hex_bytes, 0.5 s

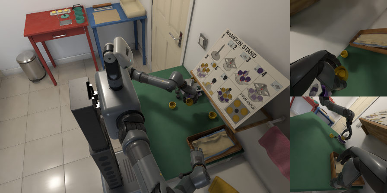R 260 1052 411, 14 96 23, 10 -25 96, 58, tips 17 10 124, 27 84 125, 6 84 124, -16 84 121. L 295 1029 817, 4 99 -10, -100 5 3, 47, tips 17 -14 124, 26 -77 125, 6 -78 125, -15 -71 121. Base. Camera 1148, -1 77 64, 100 1 0

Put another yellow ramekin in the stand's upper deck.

8008008008008008006548008008008008008008008008008008008004EB8047077EB81A8B88E480280E7F5800800800800800800800800800800800800
